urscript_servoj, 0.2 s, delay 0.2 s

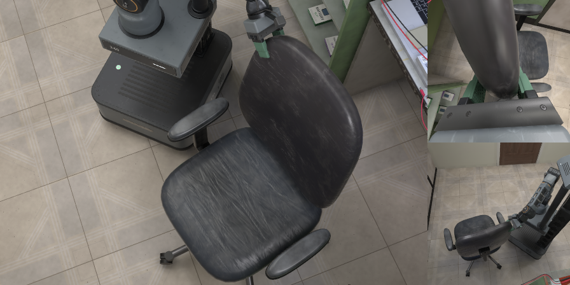R joints -91 4 108 -42 39 49, 128 488 936, 41 55 -72, 89 -42 18, 54. Torso joints 290. Camera 951 710 2383, -32 -17 -93, -41 91 -2
servoj([-1.5948, 0.0701, 1.8838, -0.7344, 0.6840, 0.8618])
rq_move(107)
set_torso([0.290])

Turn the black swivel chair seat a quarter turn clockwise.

servoj([-1.6423, 0.4522, 1.3714, -0.7574, 0.9942, 1.0580])
rq_move(134)
